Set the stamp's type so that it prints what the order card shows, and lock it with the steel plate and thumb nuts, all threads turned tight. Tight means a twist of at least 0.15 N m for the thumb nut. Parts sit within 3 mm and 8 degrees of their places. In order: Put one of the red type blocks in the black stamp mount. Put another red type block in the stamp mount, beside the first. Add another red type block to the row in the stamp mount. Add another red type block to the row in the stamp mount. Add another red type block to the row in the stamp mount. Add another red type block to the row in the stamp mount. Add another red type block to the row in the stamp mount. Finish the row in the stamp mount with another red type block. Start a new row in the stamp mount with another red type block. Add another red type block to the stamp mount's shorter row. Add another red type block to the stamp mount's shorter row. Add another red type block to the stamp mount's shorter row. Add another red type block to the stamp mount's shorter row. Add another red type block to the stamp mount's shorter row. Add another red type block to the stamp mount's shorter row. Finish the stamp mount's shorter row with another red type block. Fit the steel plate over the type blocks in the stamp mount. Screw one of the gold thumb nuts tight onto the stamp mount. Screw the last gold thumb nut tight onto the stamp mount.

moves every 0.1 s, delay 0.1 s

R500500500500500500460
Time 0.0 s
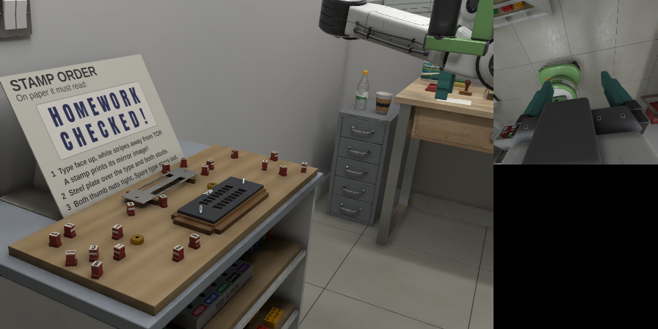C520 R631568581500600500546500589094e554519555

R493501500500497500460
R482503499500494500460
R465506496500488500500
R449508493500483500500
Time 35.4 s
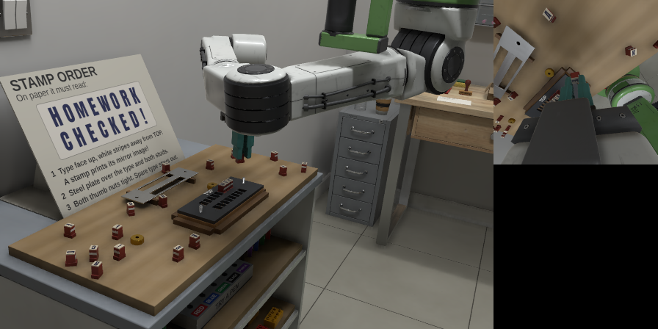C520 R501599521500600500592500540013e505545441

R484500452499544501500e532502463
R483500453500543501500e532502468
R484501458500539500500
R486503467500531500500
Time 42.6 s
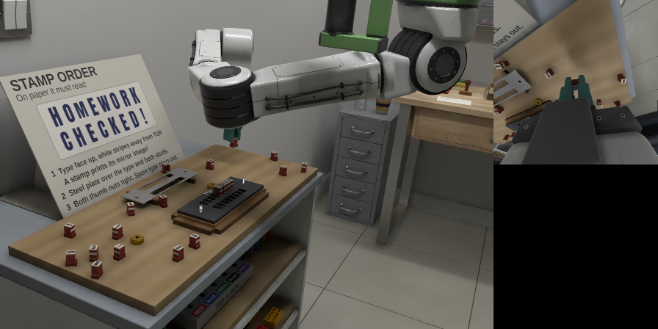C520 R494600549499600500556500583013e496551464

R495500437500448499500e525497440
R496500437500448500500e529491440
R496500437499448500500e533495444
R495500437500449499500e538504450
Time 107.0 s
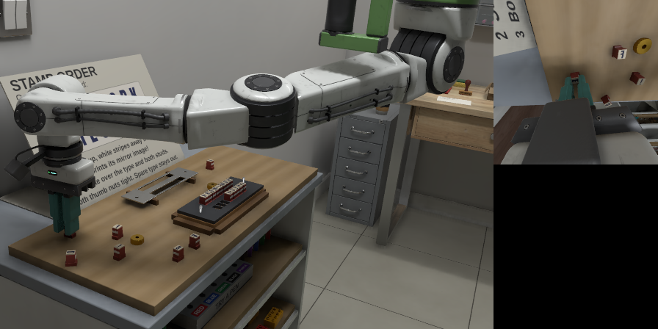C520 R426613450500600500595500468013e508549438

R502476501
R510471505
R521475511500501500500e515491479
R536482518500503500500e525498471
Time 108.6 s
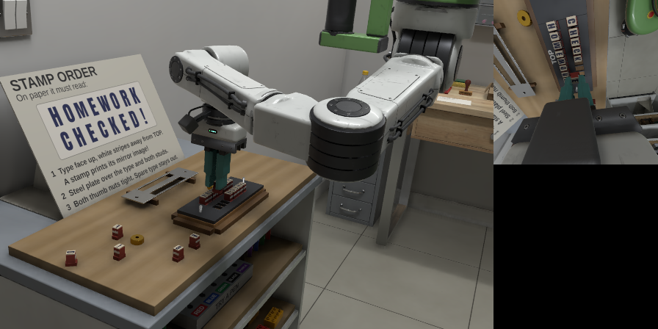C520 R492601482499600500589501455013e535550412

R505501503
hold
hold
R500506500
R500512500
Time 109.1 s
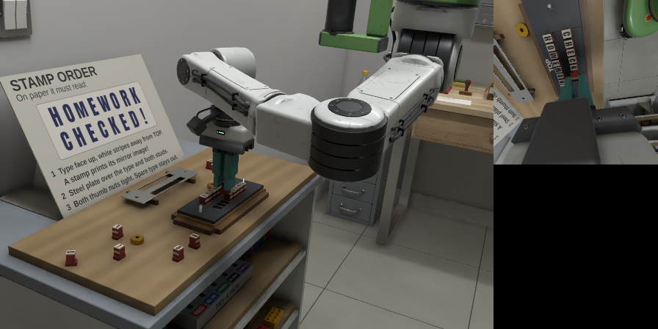C520 R493601483499600500589501454013e535550412

R500513500
R500511500
R500509500
R500507500
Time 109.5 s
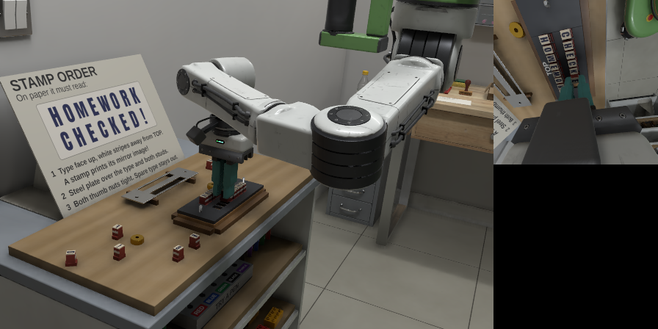C520 R493607483499600500589501454013e536554412

R500504500
hold
hold
R500500500500500500510
R500500500500500500508
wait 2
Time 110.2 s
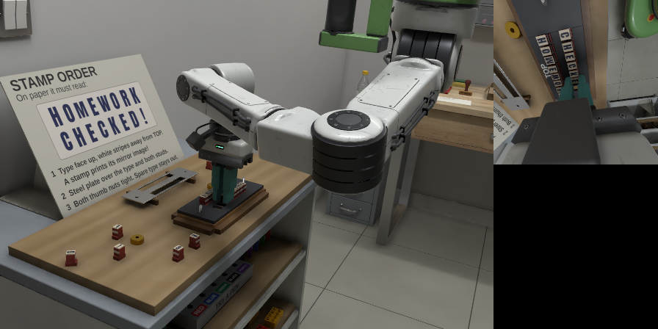C520 R493608483500600500589501454013e536554412

hold
hold
R500495500
R500487500
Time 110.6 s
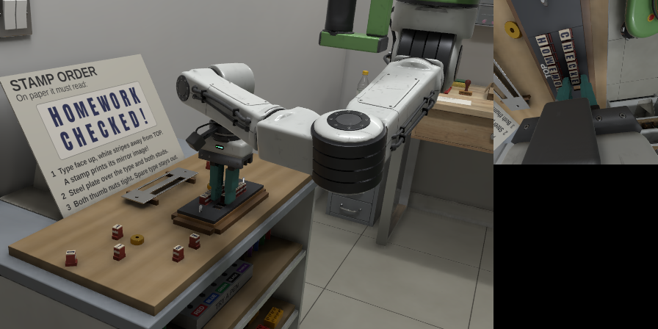C520 R493608483500600500589501454021e536554412

R496485495500499500500
R488492487500496499500
R476498476500492500500
R464499465500488500500e503494497
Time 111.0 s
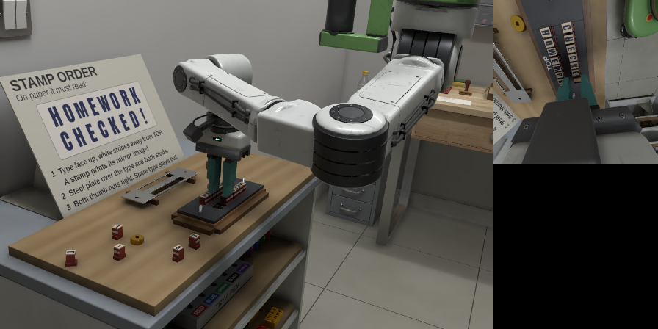C520 R491604481500600500590500456021e536552412

R457499457500485500500e501493498
R455500454500484500500e496493501
R456500455500485500500e494494502
R455500455499485501500
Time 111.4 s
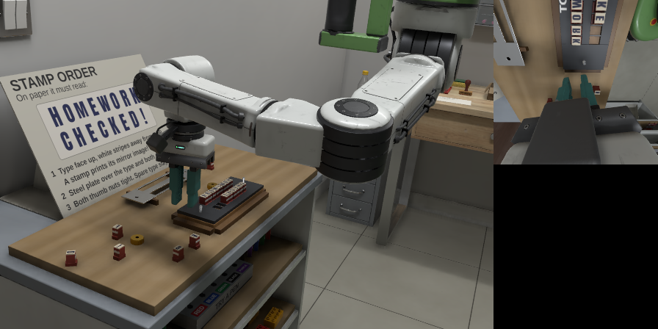C520 R471604462501600500598499478021e536549411

R454500455499485501500
R454500454500484501500
R455499454500484501500e477492514
R455499455499485501500e473489518
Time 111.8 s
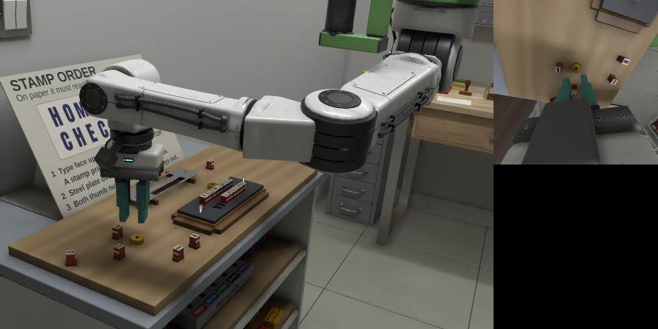C520 R451604443500600501600500501021e528547416

R460501461499487501500
R470506471499490501500
R482507482499494500500
R492504493499497500500
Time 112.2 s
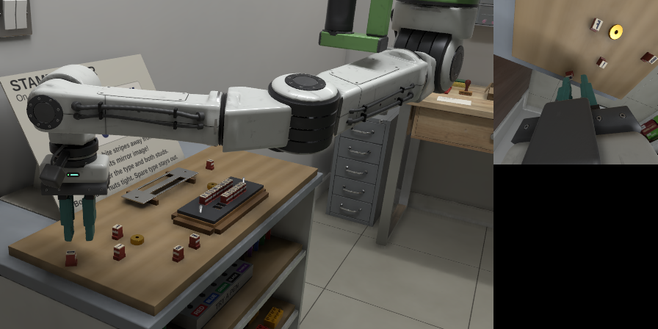C520 R436605428500600501598499518021e518545425

hold
hold
hold
R500507500500500501500
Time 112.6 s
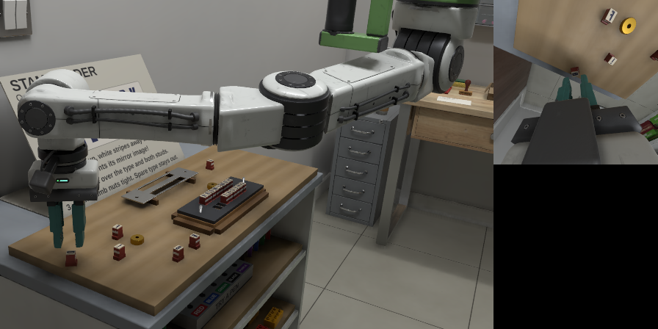C520 R435606427500600500598500520021e517545425

R500515499
R500517500
R500513501
R500507500
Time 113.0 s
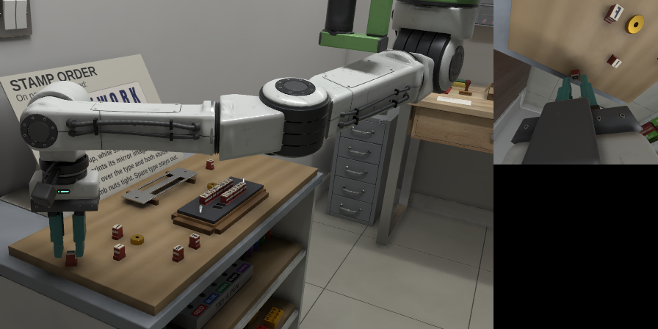C520 R435611427500600500598500520021e518548426

hold
hold
R500499500500500500479
hold
hold
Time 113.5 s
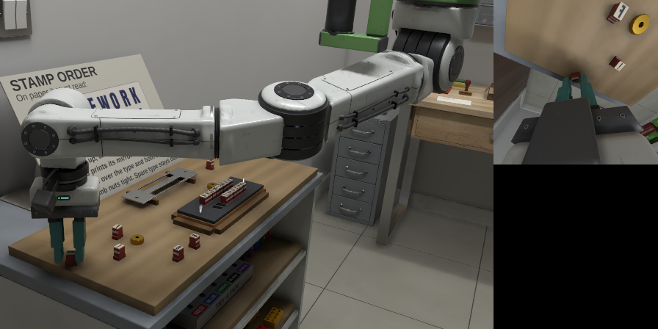C520 R435612427500600500598500520021e518549426

hold
hold
hold
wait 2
R501488500
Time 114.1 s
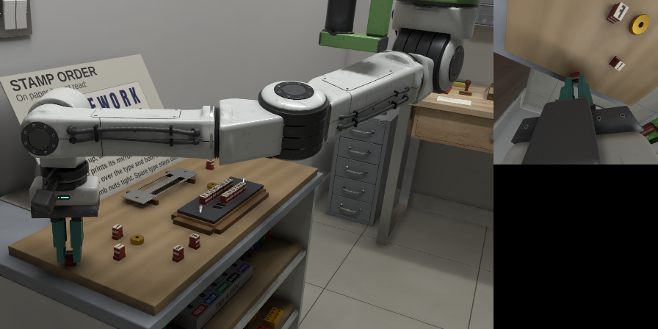C520 R435612427500600500598500520013e518548426

R502477502
R508472508500503500500
R517475517500506499500
R530482528500510500500
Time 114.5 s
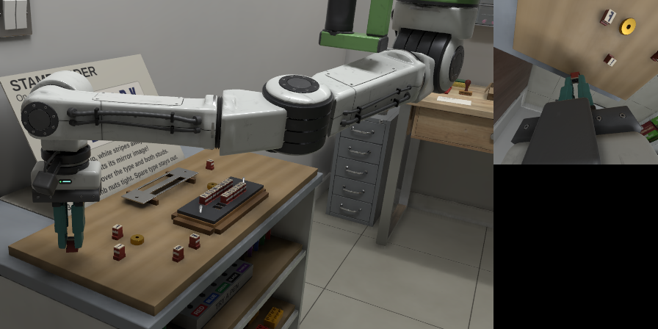C520 R437604429499600500599501517013e521545422

R539490538500514500500
R544496543501516499500e526506482
R545499544501516499500e522505486
R545500544501515499500e519506489
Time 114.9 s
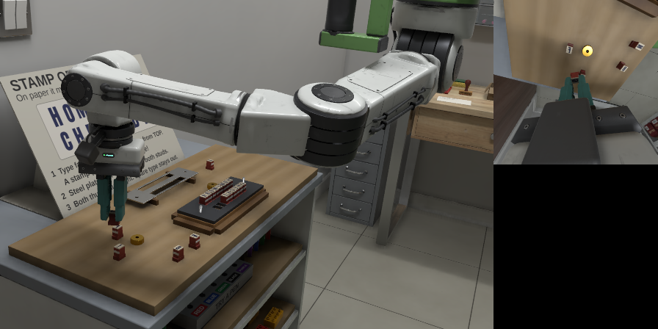C520 R454600445499600499600501497013e532547413

R545501544500515499500e515507492
R545501544500516499500e511507495
R545500544501516499500e508507497
R545500544501515499500e504505499
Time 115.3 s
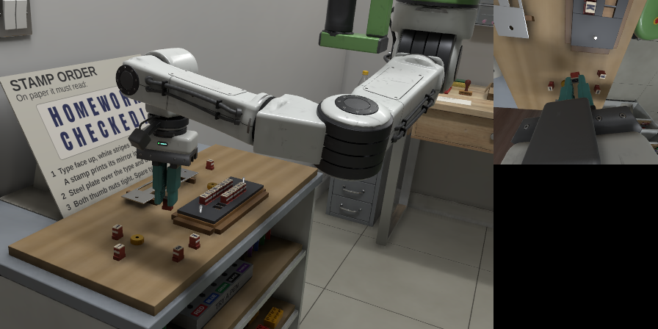C520 R473600463499600499597501474013e538550410

R543501542500515499500
R535502534500512499500
R524504524501509499500
R513504513
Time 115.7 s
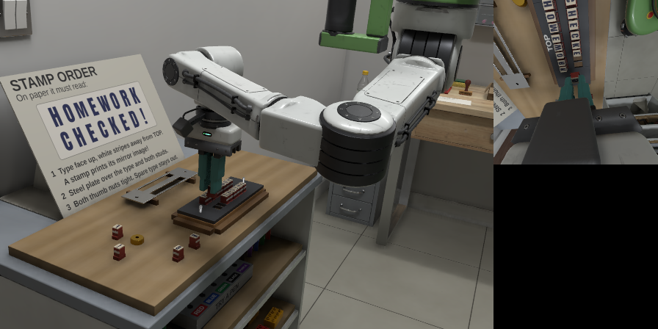C520 R490600478499600499590500457013e537552411

hold
hold
hold
R499505500
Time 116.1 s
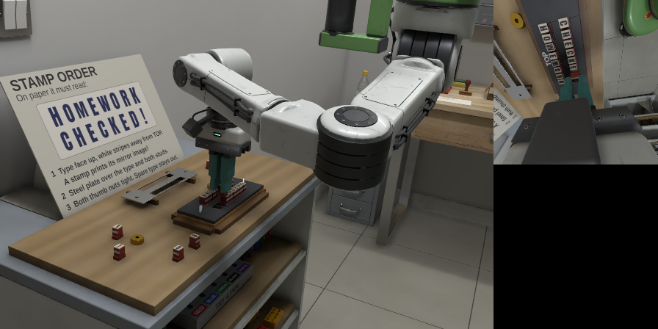C520 R492601480500600500589500454013e537552411

R499511500
R500513501
R500511500
R500509500
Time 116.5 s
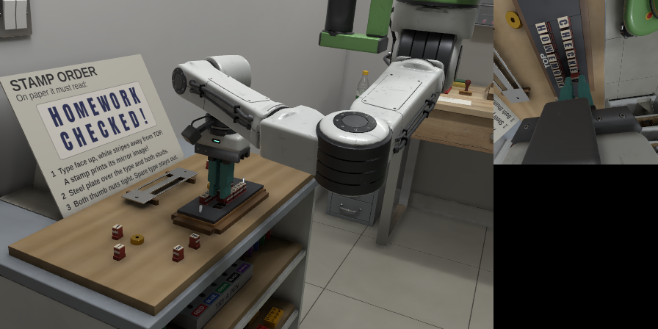C520 R492605480500600500589500454013e538555412

R500507500
R500504500
hold
hold
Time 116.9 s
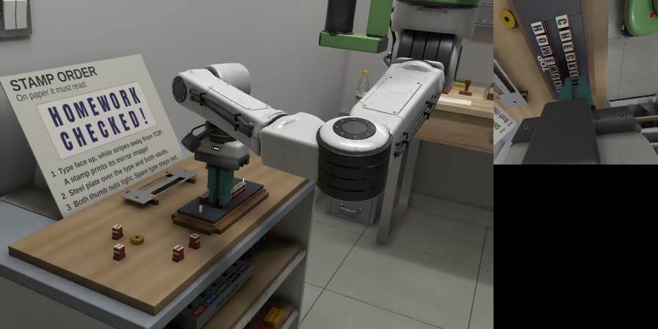C520 R492608480500600500589500454013e538556412

R500500500500500500510
R500500500500500500508
hold
hold
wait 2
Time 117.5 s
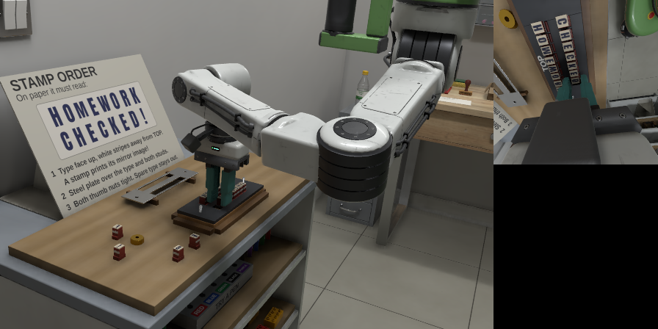C520 R492608480500600500589500454021e538556412

R500495500
R500487500
R497486496500496500500
R490492489500489500500
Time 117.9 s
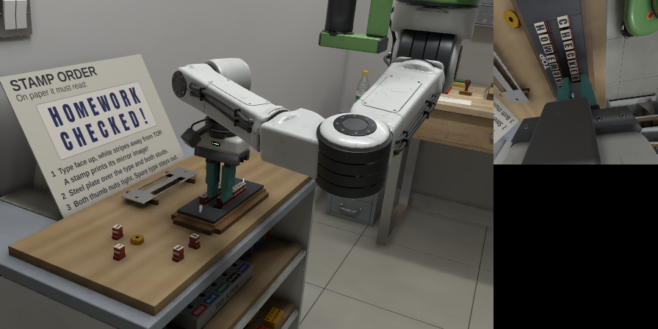C520 R492605480500600500589500455021e538555412

R480498478500478500500
R470499467500466500500e504496497
R464500460500459500500
R462500458500457500500
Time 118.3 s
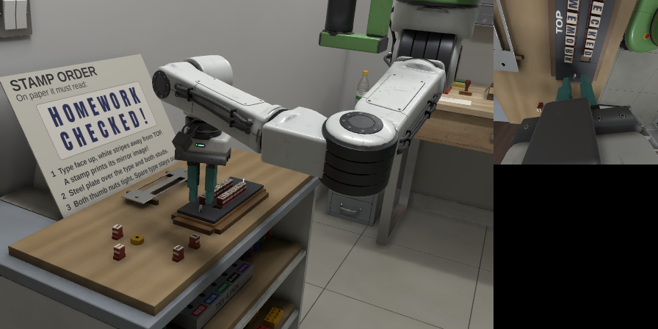C520 R479604467500600500600500500021e539554411

R462500458500457500500
R462499458499457500500
R462500458499457500500
R462500459499457501500e485494507
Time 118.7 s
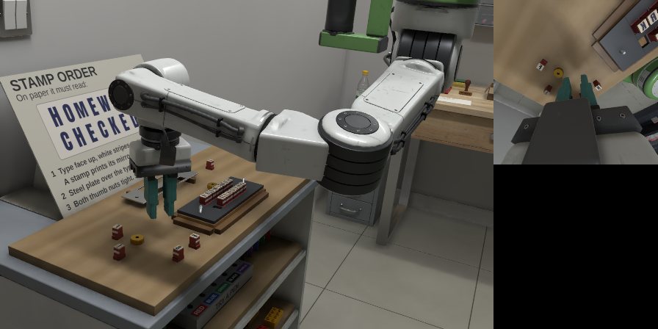C520 R463603449501600500580499559021e536554413

R466502464499463501500e485495508
R474505473500472501500e486498508
R485507484500483500500
R493503493499492501500
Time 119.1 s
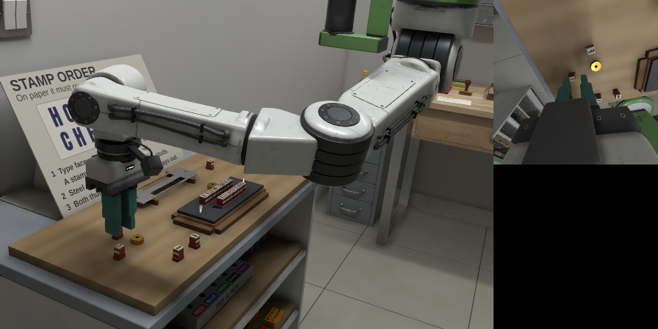C520 R451606438501600501548499587021e530553416

R498500499499498501500
hold
hold
R500508500
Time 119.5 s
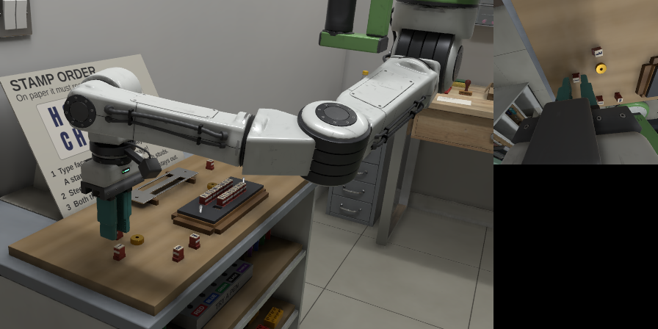C520 R451606437500600500547500588021e530553416

R500515499
R501517500
R501513500
R500507500
